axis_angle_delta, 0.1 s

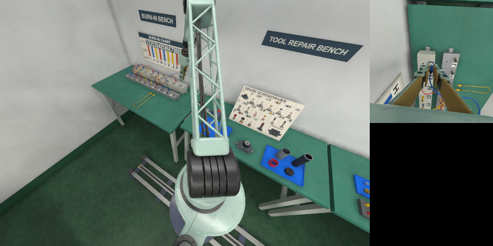R 672 -756 989, 22 -3 -97, 8 100 -1, 12. Base. Camera 23 147 1648, 36 -52 -78, -82 -57 0

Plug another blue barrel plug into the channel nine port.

position: 0.8 -2.1 -1.5; rotation: -0.11 -0.98 -0.17 9.7; gripper: 0.0
base: 0.0 0.0 0.0
